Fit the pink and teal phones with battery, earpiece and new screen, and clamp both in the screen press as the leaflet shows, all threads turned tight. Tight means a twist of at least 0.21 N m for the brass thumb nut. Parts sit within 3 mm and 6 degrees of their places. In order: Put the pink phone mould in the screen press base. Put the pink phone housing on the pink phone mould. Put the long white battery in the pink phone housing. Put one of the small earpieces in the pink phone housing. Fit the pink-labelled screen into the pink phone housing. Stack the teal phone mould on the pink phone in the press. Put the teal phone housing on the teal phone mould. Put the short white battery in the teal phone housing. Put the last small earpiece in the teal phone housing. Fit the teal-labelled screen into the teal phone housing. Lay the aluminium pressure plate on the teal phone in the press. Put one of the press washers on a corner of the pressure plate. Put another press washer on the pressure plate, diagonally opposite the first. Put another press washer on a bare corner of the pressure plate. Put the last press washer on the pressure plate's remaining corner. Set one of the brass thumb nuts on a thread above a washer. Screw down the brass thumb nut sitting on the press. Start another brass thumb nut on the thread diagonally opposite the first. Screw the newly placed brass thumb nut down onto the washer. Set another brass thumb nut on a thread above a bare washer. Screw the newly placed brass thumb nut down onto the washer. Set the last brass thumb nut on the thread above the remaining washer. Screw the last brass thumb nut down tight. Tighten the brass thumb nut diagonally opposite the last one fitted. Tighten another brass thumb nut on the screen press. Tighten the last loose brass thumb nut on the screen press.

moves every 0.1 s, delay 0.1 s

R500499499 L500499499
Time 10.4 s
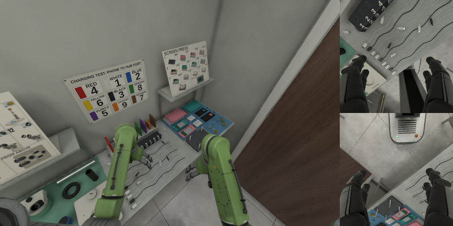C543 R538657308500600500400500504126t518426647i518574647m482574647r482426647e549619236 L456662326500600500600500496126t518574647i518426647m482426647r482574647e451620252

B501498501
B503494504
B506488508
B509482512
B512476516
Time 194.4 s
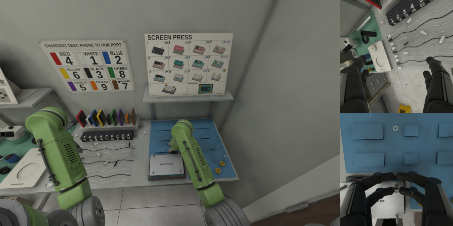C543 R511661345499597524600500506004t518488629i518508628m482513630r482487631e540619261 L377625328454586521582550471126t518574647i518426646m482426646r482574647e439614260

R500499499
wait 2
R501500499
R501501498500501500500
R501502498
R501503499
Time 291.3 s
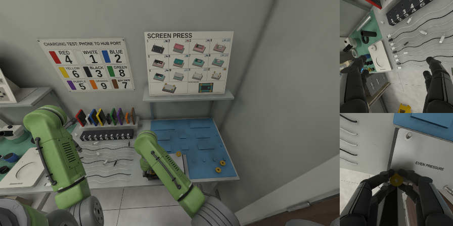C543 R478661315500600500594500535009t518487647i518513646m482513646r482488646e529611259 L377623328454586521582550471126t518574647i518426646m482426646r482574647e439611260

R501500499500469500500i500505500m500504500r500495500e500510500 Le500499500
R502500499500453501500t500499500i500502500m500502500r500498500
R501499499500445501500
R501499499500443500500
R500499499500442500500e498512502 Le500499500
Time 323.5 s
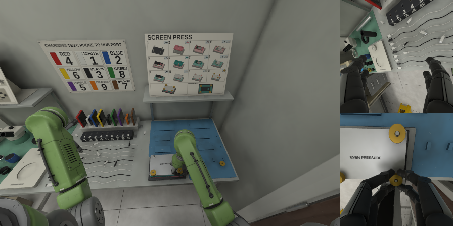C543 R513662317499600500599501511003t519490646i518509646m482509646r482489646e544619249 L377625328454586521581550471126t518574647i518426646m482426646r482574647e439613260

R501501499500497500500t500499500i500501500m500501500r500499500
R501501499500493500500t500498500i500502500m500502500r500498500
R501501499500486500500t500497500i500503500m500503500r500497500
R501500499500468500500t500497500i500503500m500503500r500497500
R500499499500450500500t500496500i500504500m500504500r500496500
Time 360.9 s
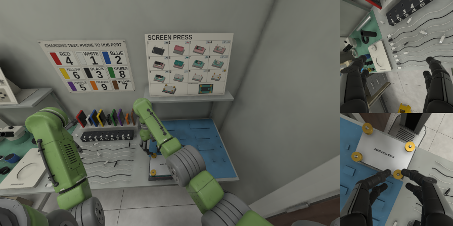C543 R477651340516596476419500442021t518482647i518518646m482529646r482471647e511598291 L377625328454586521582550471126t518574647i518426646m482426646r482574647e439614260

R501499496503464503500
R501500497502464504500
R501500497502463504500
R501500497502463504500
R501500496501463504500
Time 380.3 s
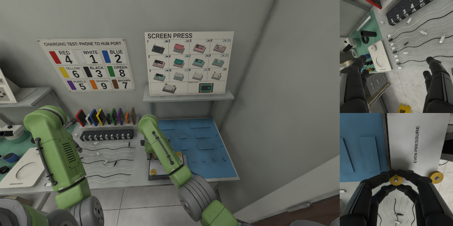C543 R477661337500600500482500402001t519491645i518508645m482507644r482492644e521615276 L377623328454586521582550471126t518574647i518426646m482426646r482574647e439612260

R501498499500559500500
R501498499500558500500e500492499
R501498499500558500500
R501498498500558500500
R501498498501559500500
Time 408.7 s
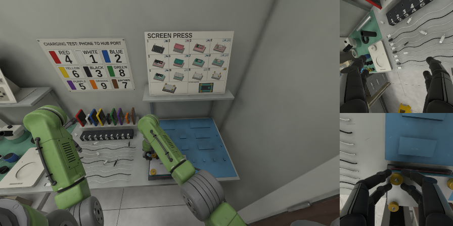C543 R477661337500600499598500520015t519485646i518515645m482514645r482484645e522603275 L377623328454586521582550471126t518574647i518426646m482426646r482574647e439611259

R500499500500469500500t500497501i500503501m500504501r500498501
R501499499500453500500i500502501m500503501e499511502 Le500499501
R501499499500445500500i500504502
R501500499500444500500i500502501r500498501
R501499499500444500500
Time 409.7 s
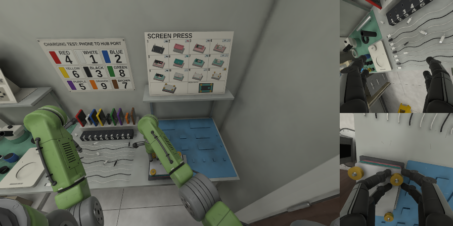C543 R477662338500600500455500589020t519482646i518518647m482517646r482482647e521613276 L377623328454586521582550471126t518574647i518426646m482426646r482574647e440611259

R501500499500444500500
R501500499500443500500
R501499499500443500500
R501499499500444500500e498511503 Le500499501
R501499499500444500500
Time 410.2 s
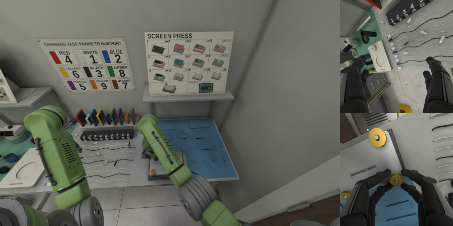C543 R477662337500600500400500507020t519482646i518518647m482517646r482482647e521617277 L377623328454586521582550471126t518574647i518426646m482426646r482574647e440611259

R501499499500444500500
R501499499500443500500
R501500499500447500500
R501499499500467500500
R501499499500488500500
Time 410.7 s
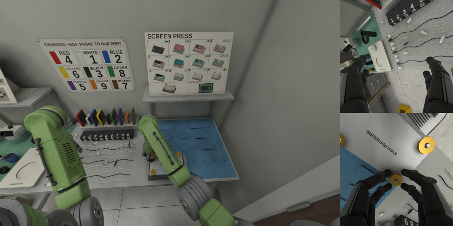C543 R477662338500600500432500427020t519482646i518518647m482517646r482482647e520621277 L377623328454586521582550471126t518574647i518426646m482426646r482574647e440611259

hold
hold
Rt500504500i500494500m500497500r500506500
Ri500489497r500511497
Ri500489497r500511497
Ri500489496r500511496
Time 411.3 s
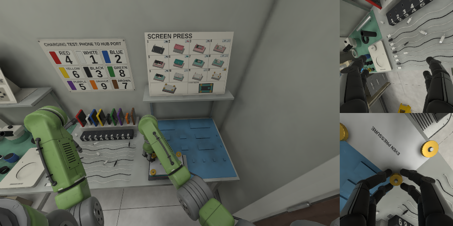C543 R477662338500600500433500425010t519485646i518512645m482515647r482487646e520621277 L377623328454586521582550471126t518574647i518426646m482426646r482574647e440611259

Ri500489496r500512495
Ri500489495
Ri500488494
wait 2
R501499499500513500500i500489494
R501499499500526500500
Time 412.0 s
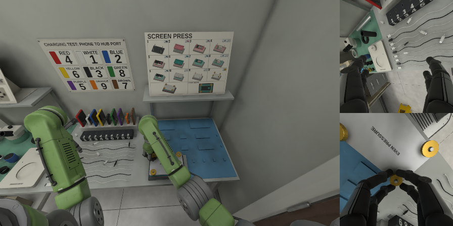C543 R477662337500600500428500430004t519486646i518506643m482515646r482491645e520621277 L377623328454586521582550471126t518574647i518426646m482426646r482574647e440611259

R501498499500523500500
R501498499500512500500i500495497r500505498
R500498499500505500500i500497498
hold
Ri500498499r500504498
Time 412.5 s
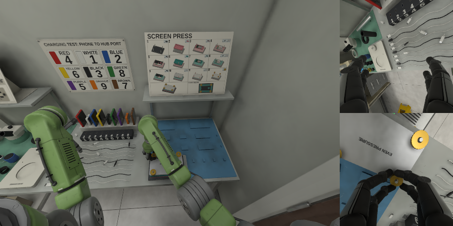C543 R477662337501600500414500449002t519486646i518504642m482515646r482491645e520620277 L377623328454586521581550471126t518574647i518426646m482426646r482574647e439611259

hold
R500498499500502501500i500501500r501502499
R500498499500514501500e500500500
R500498499500524500500
R500498499500522500500
R499499499500513500500
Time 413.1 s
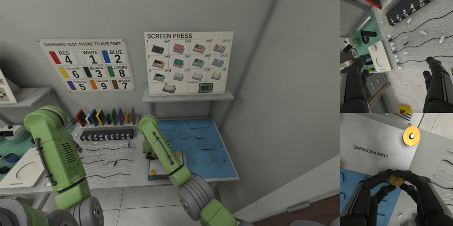C543 R477662337500600500404500471001t519486646i518503641m482515647r482491645e520619277 L377623328454586521581550471126t518574647i518426646m482426646r482574647e439611259

R500499499500506500500
hold
hold
R500499499500514500500
R500499499500526500500
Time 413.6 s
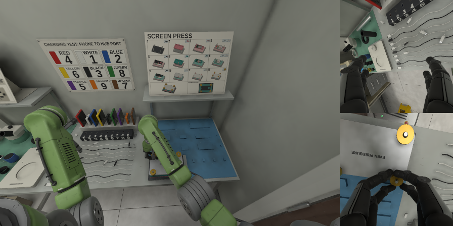C543 R477662337501600500402500483000t519486646i518502641m482515647r482491645e521618277 L377623328454586521582550471126t518574647i518426646m482426646r482574647e439611259

R499498499500523500500r500502499
R500499500500513500500
R500500499501506500500
hold
hold
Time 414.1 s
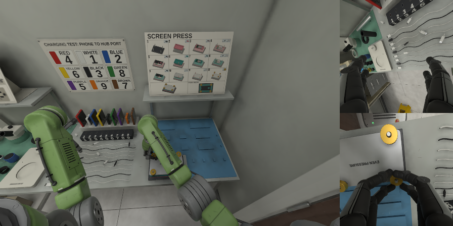C543 R477662338501600500400501506000t519486646i518500639m482515647r482490645e521617277 L377623328454586521582550471126t518574647i518426646m482426646r482574647e439611259

R501500499500514500500
R500500499500526500500e500498500
R500500499500523501500
R500500500500513501500i500505503r500501500
R500499500500506500500i500507503r500499500
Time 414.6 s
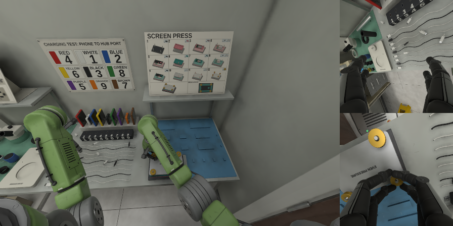C543 R477662338500600500406500533000t519485647i518497638m482515647r482492644e521616277 L377623328454586521581550471126t518574647i518426646m482426646r482574647e439611259

Ri500508504r500498501
hold
Rr500502500
R500500500500498500500r500502499
R500500500500488500500
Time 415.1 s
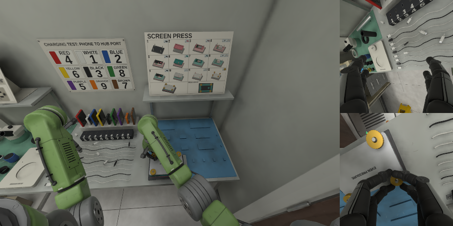C543 R477661338501600500406501534000t519485647i518498639m482515647r482489645e521616277 L377623328454586521581550471126t518574647i518426646m482426646r482574647e439611260

R500500500500477500500
R500500500500470501500
R500500499500471501500
R501501499500481500500
hold
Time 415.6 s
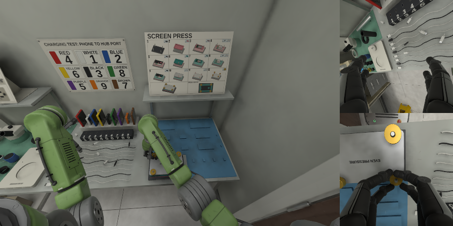C543 R477661338500600500400500492001t519486647i518502640m482515647r482488645e521617277 L377623328454586521582550471126t518574647i518426646m482426646r482574647e439611260

Ri500502502r500503499
Ri500502501r500502499
Rt500495500i500510504m500505500r500493500
Ri500509503r500495499
Rr500495499
Ri500510504r500495500
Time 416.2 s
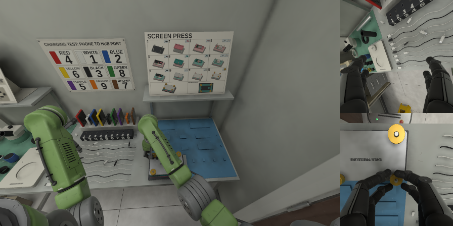C543 R477661338500600500400500491008t519481647i518505641m482519647r482483645e521617277 L377623328454586521581550471126t518574647i518426646m482426646r482574647e439611260

Ri500512504r500497500
Ri500512504r500499501
Ri500510502
Ri500506502
Ri500502501r500500501
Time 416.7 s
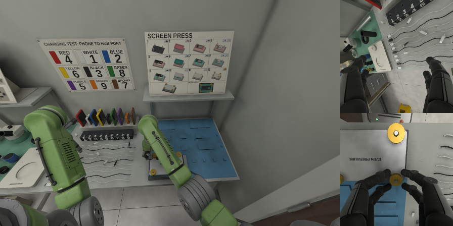C543 R477662337500600500400500491023t519481647i518520646m482520647r482481645e521617277 L377623328454586521582550471126t518574647i518426646m482426646r482574647e440611259

R501499499i500500501
hold
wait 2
R502499500
hold
hold
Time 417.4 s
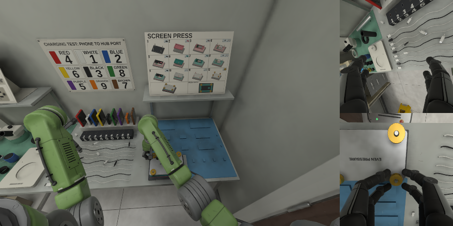C543 R477662338500600500400500491023t519481647i518520646m482520647r482480646e521617277 L377623328454586521582550471126t518574647i518426646m482426646r482574647e440611259

hold
Rt500508500i500490499m500492500r500510499
hold
Ri500490498r500510498
Ri500489497r500510497
Ri500489496m500498500r500510497
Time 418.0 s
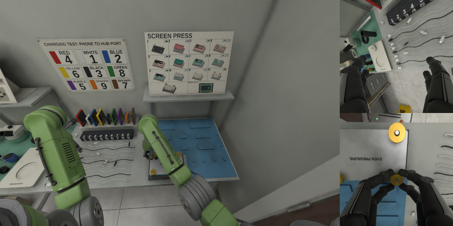C543 R477662338500600500400500491007t519488647i518512646m482513647r482489645e521617277 L377623328454586521582550471126t518574647i518426646m482426646r482574647e440611259

Ri500488496m500498500r500510497
Ri500487495m500497500r500511497
Rm500496499r500512495
Rr500513494
Rm500496498
Rt499501500m500497498r500513494
hold
R501499499500502500500
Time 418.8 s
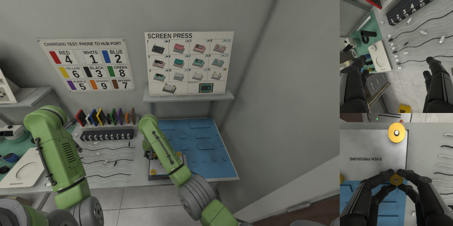C543 R477662338500600500400500491005t518488647i518509646m482510646r482492645e521617277 L377623328454586521582550471126t518574647i518426646m482426646r482574647e440611259

R501499499500513500500
R501499499500524500500
R501499499500521500500
R501499499501512500500t501501500i500493497m500501501e500502500 Le500499501
R501499499501505500500t501501499m500501501r500506497
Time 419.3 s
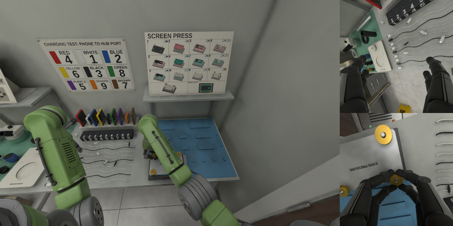C543 R477662338501600500402500519002t518488647i518507645m482511646r482495644e521617277 L377623328454586521582550471126t518574647i518426646m482426646r482574647e440611259

Ri500495498m500502502
Rm500501501
Rt500501499m500499500r501505498
R501498499500504500500
R501498499500521500500
R501499499500536500500
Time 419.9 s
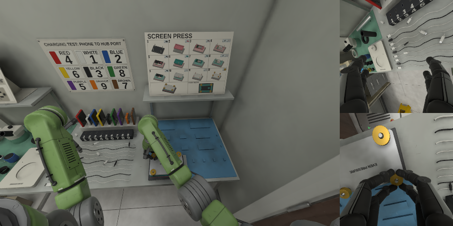C543 R477662338501600500403501526001t519489646i518507645m482513648r482495645e521616277 L377623328454586521582550471126t518574647i518426646m482426646r482574647e440611259

R501499499500531500500
R501498499500517501500t499499501i500499499m500498498r500501499
R500498498500511501500m500497497
Ri500501500r500499500
Rt500501501i500502501m500497498r500498501
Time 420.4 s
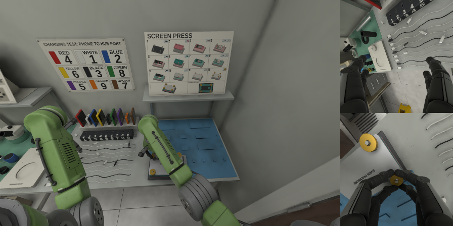C543 R477662337501600500415501552000t518488647i518504644m482512646r482498644e521615276 L377623327454586521581550471126t518574647i518426646m482426646r482574647e439611259

Rm500496499
Rt500502500i500503501
R499498497500508501500
R499498497500506501500
R499498497500504501500
R499498497500503501500
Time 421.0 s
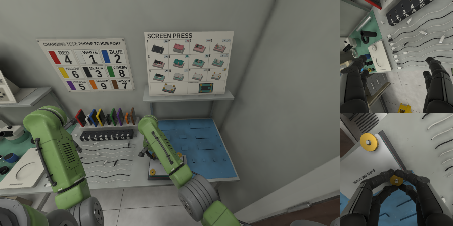C543 R477662338501600500413501550000t518489647i518504644m482511646r482498644e521615276 L377623327454586521581550471126t518574647i518426646m482426646r482574647e439611259

Rt500499499m500500501
hold
Rt500499498i500501500r500499500
hold
Rt500491499i500509501m500509500r500490502
Rt500487500i500506499m500507499r500492501
